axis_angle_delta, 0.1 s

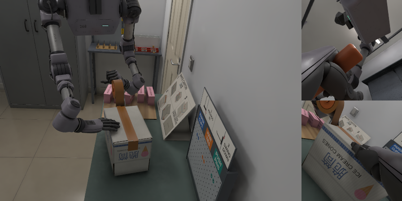R 526 -89 1019, -4 30 -95, -17 94 31, 29, tips 56 103 74, 30 142 98, 5 153 102, -20 144 99, -44 122 86. L 129 24 1133, -8 -100 1, -19 1 -98, 6, tips 15 -10 124, 20 -34 77, 5 -29 77, -10 -24 73, -24 -26 76. Base. Camera 1408 -264 1803, -76 37 -53, 39 92 8

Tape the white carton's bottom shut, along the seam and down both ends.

right position: -0.5 -0.3 -1.3; rotation: -1.00 0.01 0.02 4.2; gripper: 1.5; thumb: 0.0 0.0 0.0; index: -0.1 -1.0 1.0; middle: 0.0 -1.7 1.5; ring: 0.1 -0.3 0.3; little: 0.0 0.0 0.0
left position: 0.4 0.0 -0.5; rotation: 0.32 -0.94 -0.15 2.0; thumb: 0.0 0.0 0.0; index: 0.0 0.0 -0.3; middle: 0.0 -0.1 -0.7; ring: 0.0 -0.2 -0.5; little: 0.0 0.0 -0.2
base: 0.0 0.0 0.0
